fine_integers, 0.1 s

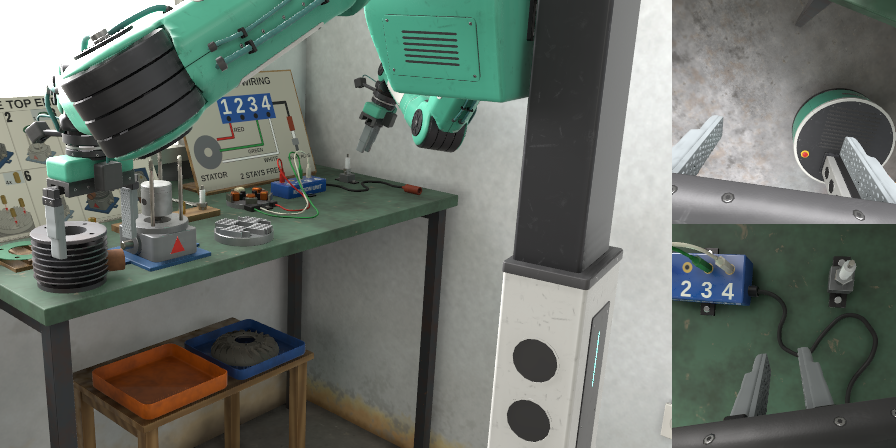R 609 -604 119, 34 12 -93, 11 -99 -8, 27. L 408 422 149, 0 0 -100, 0 -100 0, 110. Base. Camera -439 1086 473, 53 -80 -27, -83 -56 3
60865,-60425,11917,-29899,-1455,-5304,2653,40766,42206,14914,31401,10,-37,11000,0,0,0

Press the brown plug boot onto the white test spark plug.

58209,-62838,12105,-30401,-634,-2716,2953,40767,42229,14895,31389,9,-36,11000,5,-9,3
